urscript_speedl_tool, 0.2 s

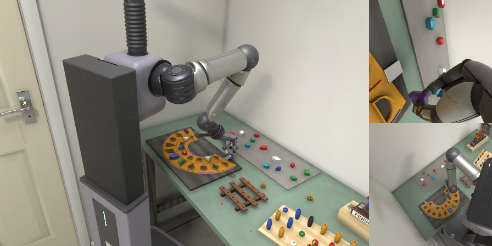R 212 706 993, 29 88 -38, 80 -1 61, 4, tips 13 27 104, 13 50 105, 6 37 53, -8 36 47. Base. Camera 1527, 1 49 87, 100 -1 0

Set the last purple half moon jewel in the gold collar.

speedl(in_tool([0.024, -0.048, 0.013, 0.06, -0.01, 0.08]), a=5)
rq_move(255)
set_thumb([0.000, 0.000, 0.000])
set_index([0.000, 0.000, 0.000])
set_middle([0.000, 0.000, 0.000])
set_ring([0.000, 0.000, 0.000])
set_base([0.000, 0.000, 0.00])
